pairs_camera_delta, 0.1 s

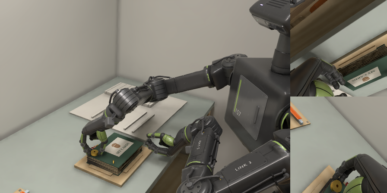R -170 185 1022, -3 91 41, -97 -12 19, 22, tips 14 28 124, 24 65 125, 7 66 125, -10 40 59, -22 40 53. L 17 152 1068, -91 -23 35, 2 -85 -52, 14, tips 15 -32 124, 24 -61 125, 6 -61 125, -10 -40 66, -22 -40 59. Base. Camera 1528, 7 -90 -42

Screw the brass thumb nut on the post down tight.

R: position x=+1 y=-1 z=+2 rotation rx=+0.6 ry=-23.2 rz=-10.6 grip=+1 thumb thumb_x=+0 thumb_y=+0 thumb_z=+0 index index_x=+0 index_y=+1 index_z=+0 middle middle_x=+0 middle_y=-1 middle_z=+0 ring ring_x=+0 ring_y=+0 ring_z=+0 little little_x=+0 little_y=+0 little_z=+0 | L: position x=+0 y=-1 z=+1 rotation rx=-0.1 ry=+0.0 rz=+0.0 grip=+1 thumb thumb_x=+0 thumb_y=+0 thumb_z=+0 index index_x=+0 index_y=+0 index_z=+0 middle middle_x=+0 middle_y=+0 middle_z=-1 ring ring_x=+0 ring_y=+0 ring_z=+0 little little_x=+0 little_y=+0 little_z=+0 | base forward=+0 left=+0 turn_left=+0.0
